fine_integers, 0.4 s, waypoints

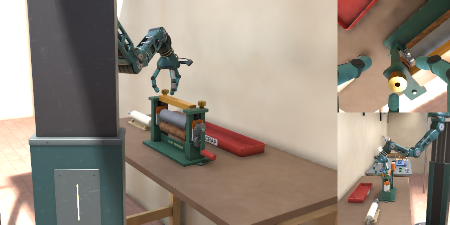R 603 -255 235, 0 0 -100, -75 66 0, 76, tips 0 -46 152, 40 23 152, -40 23 152. Base. Camera -1206 -201 574, 97 -3 -24, -3 -100 1
60323,-25461,23538,-12914,28611,21,7551,0,-4622,15213,3976,2295,15213,-3987,2302,15214,0,0,0

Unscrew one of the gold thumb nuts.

60194,-27624,23503,-12034,28991,22,7566,0,-4654,15195,4002,2320,15204,-3922,2277,15198,0,0,0
